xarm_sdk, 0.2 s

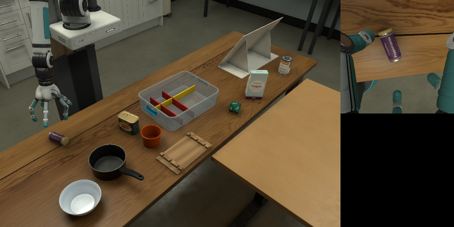R 380 -380 145, 17 -20 -97, -81 -59 -2, 116, tips 0 -66 147, 113 -37 129, 39 53 147, -39 53 147, -112 -36 129. Base. Camera 1462 -750 1011, -53 56 -64, 72 70 1
arm.set_servo_cartesian([379.9, -379.8, 144.9, -178.9, -14.9, -54.4])
arm.set_gripper_position(621)
arm.move_thumb(0.0, -66.1, 146.7)
arm.move_index(113.0, -36.9, 128.9)
arm.move_middle(38.6, 53.1, 146.7)
arm.move_ring(-38.6, 53.1, 146.7)
arm.move_little(-112.2, -36.4, 129.1)
base.move(0.0, 0.0, 0.0)

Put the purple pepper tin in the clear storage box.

arm.set_servo_cartesian([383.8, -383.6, 128.8, -179.3, -12.0, -54.3])
arm.move_thumb(0.0, -65.5, 146.7)
arm.move_index(113.6, -36.6, 128.7)
arm.move_middle(38.3, 52.9, 146.5)
arm.move_ring(-38.3, 52.8, 146.6)
arm.move_little(-112.1, -36.6, 129.3)
